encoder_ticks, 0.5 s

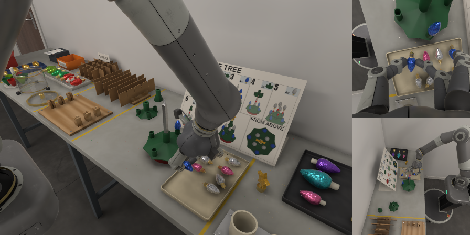R joints 41 31 14 116 4 49 -44, 494 -143 81, 5 33 -94, 98 -18 -1, 20, tips 0 -22 176, 30 108 170, 0 21 178, -30 112 167. Torso joints 744. Base. Camera 127 -452 571, 60 57 -56, 68 -73 -2
2520,2400,2211,3366,2094,2606,1542,20,0,-22,176,30,108,170,0,21,178,-30,112,167,744,0,0,2048

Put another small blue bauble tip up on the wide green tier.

2513,2365,2152,3372,2226,2756,1823,5,0,-17,174,30,100,173,0,13,176,-30,105,171,744,0,0,2048
